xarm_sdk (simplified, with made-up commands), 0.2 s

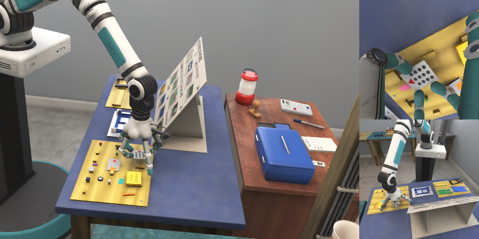R 658 -178 29, 0 0 -100, -90 -43 0, 43, tips 0 -31 133, 104 -34 136, 17 23 133, -17 23 133, -108 -35 134. Base. Camera 1024 -1135 786, -21 84 -51, 94 31 12
arm.set_servo_cartesian([657.5, -177.7, 29.1, -179.8, 0.1, -64.3])
arm.set_gripper_position(230)
arm.move_thumb(0.0, -31.2, 132.7)
arm.move_index(104.2, -34.1, 136.1)
arm.move_middle(16.5, 23.2, 132.6)
arm.move_ring(-16.6, 23.1, 132.7)
arm.move_little(-108.1, -35.2, 133.6)
base.move(0.0, 0.0, 0.0)

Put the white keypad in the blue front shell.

arm.set_servo_cartesian([627.5, -141.5, 39.7, -179.9, 0.2, -65.5])
arm.set_gripper_position(218)
arm.move_thumb(0.0, -29.8, 132.1)
arm.move_index(104.6, -34.4, 135.9)
arm.move_middle(15.7, 21.9, 132.1)
arm.move_ring(-16.6, 22.6, 131.7)
arm.move_little(-108.1, -35.3, 133.8)
base.move(0.0, -0.1, 0.0)
